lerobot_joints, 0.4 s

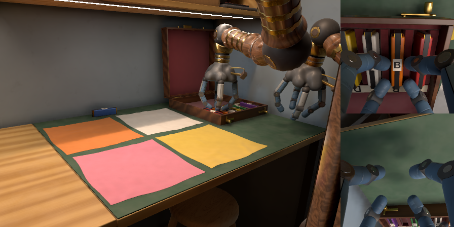R joints -19 -20 35 144 12 -109 -52, 405 -374 73, 28 -7 -96, 69 70 15, 60, tips 0 -40 179, 40 0 179, 0 40 179, -39 0 179. L joints -70 51 61 70 -45 -99 -20, 632 -207 45, -1 3 -100, -83 55 2, 39, tips 0 29 177, 29 0 176, 1 -29 176, -28 0 176. Torso joints 389. Base. Camera -223 471 324, 85 -46 -28, -47 -88 3
{"right_j1.pos": -19.0, "right_j2.pos": -20.4, "right_j3.pos": 35.3, "right_j4.pos": 143.7, "right_j5.pos": 11.8, "right_j6.pos": -109.4, "right_j7.pos": -51.6, "right_grip.pos": 30, "right_thumb_x.pos": 0.0, "right_thumb_y.pos": -39.5, "right_thumb_z.pos": 178.6, "right_index_x.pos": 39.6, "right_index_y.pos": -0.3, "right_index_z.pos": 178.8, "right_middle_x.pos": 0.0, "right_middle_y.pos": 39.6, "right_middle_z.pos": 179.2, "right_ring_x.pos": -39.3, "right_ring_y.pos": 0.3, "right_ring_z.pos": 178.8, "left_j1.pos": -70.1, "left_j2.pos": 51.0, "left_j3.pos": 61.1, "left_j4.pos": 70.1, "left_j5.pos": -44.7, "left_j6.pos": -98.6, "left_j7.pos": -19.8, "left_grip.pos": 20, "left_thumb_x.pos": 0.0, "left_thumb_y.pos": 29.3, "left_thumb_z.pos": 176.8, "left_index_x.pos": 28.7, "left_index_y.pos": -0.1, "left_index_z.pos": 176.1, "left_middle_x.pos": 1.2, "left_middle_y.pos": -28.9, "left_middle_z.pos": 176.3, "left_ring_x.pos": -28.4, "left_ring_y.pos": 0.1, "left_ring_z.pos": 176.2, "t1.pos": 389.4, "forward.pos": 0.0, "left.pos": 0.0, "turn_left.pos": 0.0}

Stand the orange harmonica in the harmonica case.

{"right_j1.pos": -19.0, "right_j2.pos": -20.4, "right_j3.pos": 35.3, "right_j4.pos": 143.7, "right_j5.pos": 11.8, "right_j6.pos": -109.4, "right_j7.pos": -51.6, "right_grip.pos": 30, "right_thumb_x.pos": 0.0, "right_thumb_y.pos": -39.2, "right_thumb_z.pos": 178.6, "right_index_x.pos": 39.7, "right_index_y.pos": -0.3, "right_index_z.pos": 178.8, "right_middle_x.pos": 0.0, "right_middle_y.pos": 39.1, "right_middle_z.pos": 179.1, "right_ring_x.pos": -38.8, "right_ring_y.pos": 0.3, "right_ring_z.pos": 178.8, "left_j1.pos": -70.1, "left_j2.pos": 51.2, "left_j3.pos": 60.9, "left_j4.pos": 70.6, "left_j5.pos": -44.8, "left_j6.pos": -99.1, "left_j7.pos": -19.9, "left_grip.pos": 20, "left_thumb_x.pos": 0.0, "left_thumb_y.pos": 29.1, "left_thumb_z.pos": 176.9, "left_index_x.pos": 29.7, "left_index_y.pos": -1.0, "left_index_z.pos": 177.1, "left_middle_x.pos": 2.0, "left_middle_y.pos": -30.1, "left_middle_z.pos": 177.1, "left_ring_x.pos": -29.8, "left_ring_y.pos": 0.9, "left_ring_z.pos": 177.2, "t1.pos": 389.4, "forward.pos": 0.2, "left.pos": -0.1, "turn_left.pos": 0.0}
